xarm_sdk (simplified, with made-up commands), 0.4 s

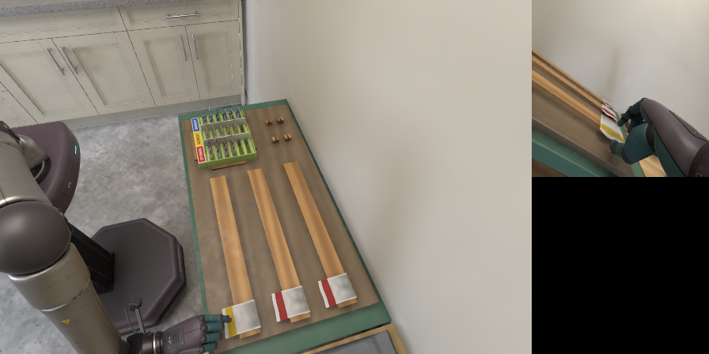R 456 -418 48, 69 1 -72, 72 1 69, 14, tips 15 28 124, 15 71 125, 6 43 74, -10 40 66, -21 39 59. Base. Camera 519 -515 808, 18 54 -82, 96 -26 3
arm.set_servo_cartesian([455.9, -417.9, 47.9, 136.1, 0.0, 90.4])
arm.set_gripper_position(128)
arm.move_thumb(15.4, 27.6, 124.0)
arm.move_index(15.4, 70.9, 125.3)
arm.move_middle(6.1, 43.1, 74.0)
arm.move_ring(-9.8, 40.2, 65.5)
arm.move_little(-21.5, 39.0, 59.4)
base.move(0.0, 0.0, 0.0)

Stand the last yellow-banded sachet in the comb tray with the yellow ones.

arm.set_servo_cartesian([475.5, -418.1, 38.3, 136.0, 0.0, 90.4])
arm.set_gripper_position(52)
arm.move_thumb(15.4, 35.3, 123.0)
arm.move_index(16.0, 62.5, 124.3)
arm.move_middle(6.1, 43.1, 72.1)
arm.move_ring(-9.8, 40.3, 63.6)
arm.move_little(-21.5, 39.1, 57.4)
base.move(-0.2, -0.1, 0.0)
